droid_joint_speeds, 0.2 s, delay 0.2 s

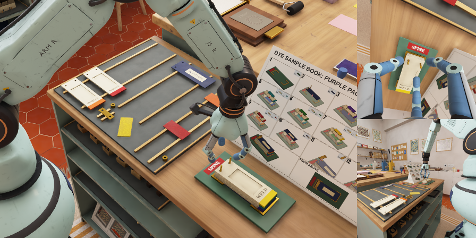R joints 31 37 103 8 35 -28, 424 -256 92, 2 2 -100, 99 -17 2, 54, tips 0 -39 147, 28 16 147, -28 16 147. Torso joints 303. Base. Camera -175 -638 880, 53 48 -70, 70 -72 3

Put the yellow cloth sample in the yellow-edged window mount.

[-0.41, -0.20, 0.48, -0.06, -0.29, 0.90, 0.69, 0.000, 0.021, -0.004, 0.006, 0.002, 0.003, -0.007, 0.002, 0.003, 0.000, 0.000, 0.000, 0.00]
